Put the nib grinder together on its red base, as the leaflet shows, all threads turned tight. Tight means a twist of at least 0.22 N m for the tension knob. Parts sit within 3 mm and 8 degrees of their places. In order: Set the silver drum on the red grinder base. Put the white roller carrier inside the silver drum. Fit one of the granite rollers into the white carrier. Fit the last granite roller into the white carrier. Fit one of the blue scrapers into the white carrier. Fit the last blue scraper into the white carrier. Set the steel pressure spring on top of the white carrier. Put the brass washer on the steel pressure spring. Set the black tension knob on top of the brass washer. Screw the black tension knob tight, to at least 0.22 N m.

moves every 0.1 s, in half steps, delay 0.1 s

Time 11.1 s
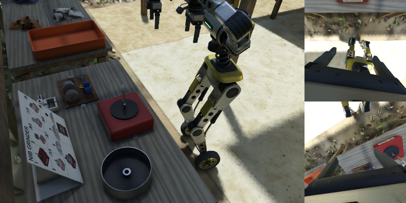C543 R508648567500600500523500403110e524604637 L554643524500600500477500597110e583597459

hold
R500504500 L500504500
R500514500e500514500 L500514500e500514500
R500526500e500528500 L500526500e500528500
R500538500e500538500 L500536500e500538500
R500548500e498542500 L500546500e500542498
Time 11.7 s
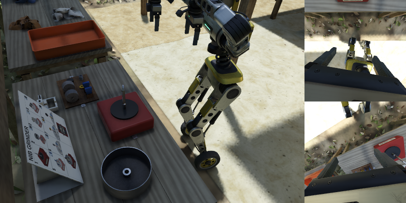C543 R508652567500600500523500403110e523608637 L554648524500600500477500597110e583600459

R500550500e498544502 L500550500e498544498
R500544500e498542500 L500544500e500542500
R500540500e500540500 L500540500e500540500
R500538500e500540500 L500540500e500540500
R500538500e500540500 L500540500e500540500
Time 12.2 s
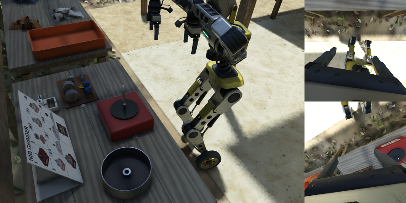C543 R508665567500600500523500403110e523619637 L554660524500600500477500597110e583612459

R500540500e500540500 L500540500e500540500
R500540500e500540500 L500538500e500540500
R500540500e500540500 L500540500e500540500
R500538500e500540500 L500540500e500540500
R500538500e500540500 L500540500e500540500
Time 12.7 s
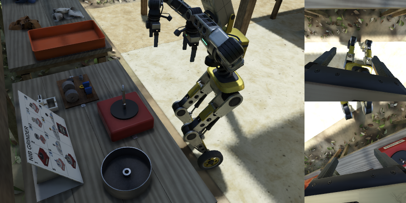C543 R508676567500600500523500403110e523631637 L554672524500600500477500597110e583623458

R500540500e500540500 L500538500e500540500
R500536500e502536500 L500534500e502538502
R500524500e504530497 L500522500e503532504
L500510500
L500502500
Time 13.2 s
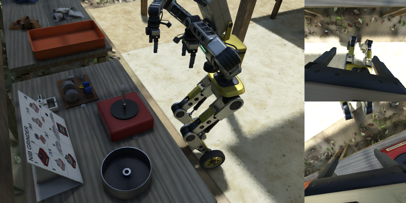C543 R508685567500600500523500403110e523641637 L554680524500600500477500597110e583634459

hold
hold
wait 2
B499500504
B498500512
B496500521
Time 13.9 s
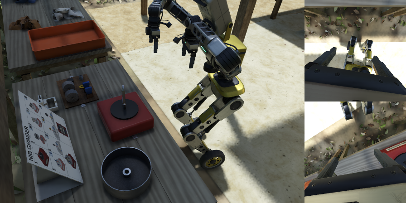C543 R508685567500600500523500403110e523641636 L554680524500600500477500597110e584634459

B494500529
B493500538
R502500498 B491500546
B490499553
L502500500 B489499559
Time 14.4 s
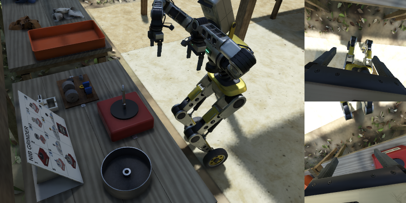C543 R512685555500600500535500406110e519641626 L563680519500600500465500594110e601634457

B488499565
B486499570
L502500500 B485499574
R500500500 L502500500 B485499577
B485499579
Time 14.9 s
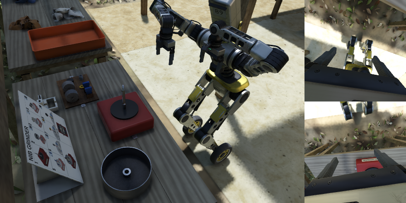C543 R526685533500600500558500418110e514641604 L584680511500600500442500582110e636634461

B485499580
B485499580
B485499579
B485499577
B486499574
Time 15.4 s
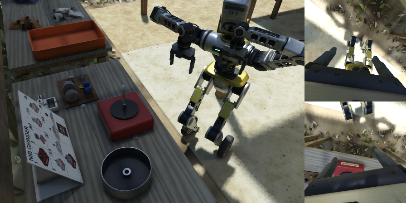C543 R548685512500600500580500440110e515641576 L610680509500600500420500560110e675634477

B487499570
B488499566
B488499560
B490500553
L498500500 B491500546
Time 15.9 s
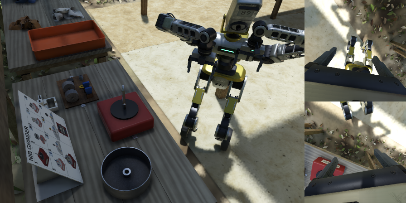C543 R571685501500600500593500463110e523641554 L632680514500600500407500537110e703634500

B493500538
R498500500 B494500530
B496500521
B498500512
R498502500 B501500504
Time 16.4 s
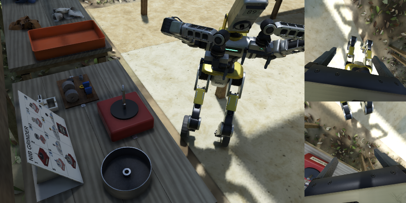C543 R584685498500600500597500476110e529641543 L643680519500600500403500524110e714634515

B507500501
B518500502
R500500498 B530500503
B540500504
B548500506
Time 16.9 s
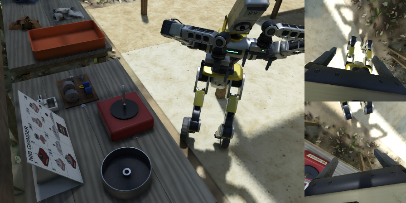C543 R583685490500600500597500477110e528641535 L642680512500600500403500523110e714634509

B555500507
B561500507
B564500507
B565501507
B564501507
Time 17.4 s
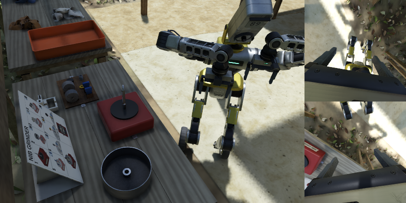C543 R578685459500600500598500479110e522641502 L637680482500600500402500521110e708634481

L500500500 B561500507
B556500506
B549500506
B541501505
B532500504
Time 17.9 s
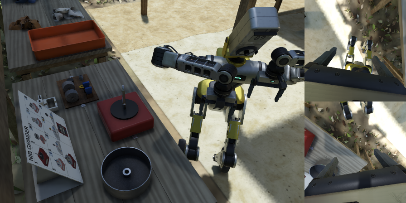C543 R574685426500600500598500482110e517641468 L632680451500600500402500518110e704634451

B521500502
B510500501
B503500497
B502500489
B505500480
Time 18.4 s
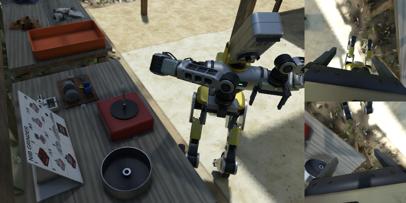C543 R573685415500600500598500482110e515641457 L631680441500600500402500518110e702634441

L498500498 B508500470
B511500461
R498500500 B514499453
B516499445
R498502500 B517499438
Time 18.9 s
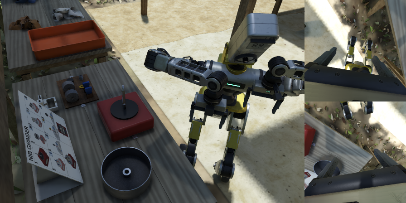C543 R561685417500600500595500470110e509641465 L621680434500600500405500530110e692634426

B518499433
B520499429
B521499425
B521498422
L498500500 B521498421
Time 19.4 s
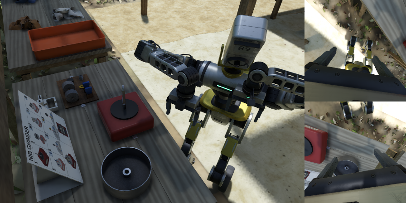C543 R535685423500600500584500446110e498641484 L598680425500600500416500554110e664634398

B522498421
B522499422
B521499425
B519499428
B518498433
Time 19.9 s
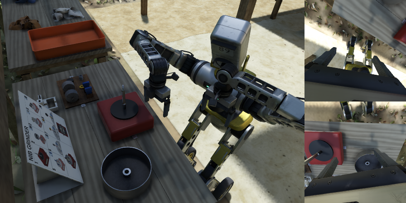C543 R510685439500600500565500424110e492641508 L570680422500600500435500576110e625634377

B517499438
B515499445
L502500500 B513499453
B511500461
B508500470
